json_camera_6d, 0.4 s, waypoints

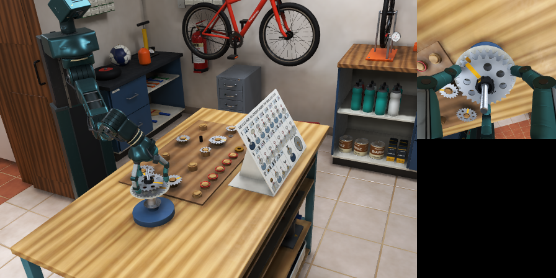R -208 142 1329, 7 89 44, -99 12 -7, 101, tips 0 -61 153, 50 29 153, -49 29 153. Base. Camera 849, -7 -89 -45
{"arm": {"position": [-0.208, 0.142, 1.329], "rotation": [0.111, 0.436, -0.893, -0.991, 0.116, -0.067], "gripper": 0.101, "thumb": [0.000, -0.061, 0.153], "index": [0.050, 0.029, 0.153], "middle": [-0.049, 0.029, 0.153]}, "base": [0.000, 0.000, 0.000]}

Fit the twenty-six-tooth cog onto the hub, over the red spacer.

{"arm": {"position": [-0.207, 0.150, 1.334], "rotation": [0.112, 0.436, -0.893, -0.991, 0.116, -0.067], "gripper": 0.086, "thumb": [0.000, -0.056, 0.153], "index": [0.046, 0.024, 0.153], "middle": [-0.045, 0.024, 0.153]}, "base": [0.000, 0.000, 0.000]}
